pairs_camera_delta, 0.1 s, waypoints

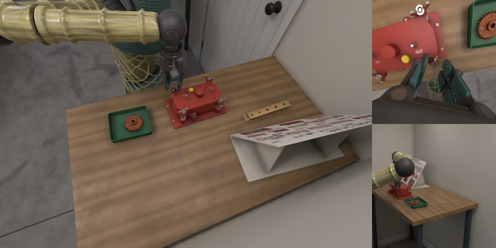R -48 -159 699, -3 46 89, -98 -17 5, 34. Base. Camera 672, 4 -46 -88

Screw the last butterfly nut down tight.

position x=+0 y=+5 z=+9 rotation rx=+0.2 ry=-2.5 rz=-4.9 | base forward=+0 left=+0 turn_left=+0.0
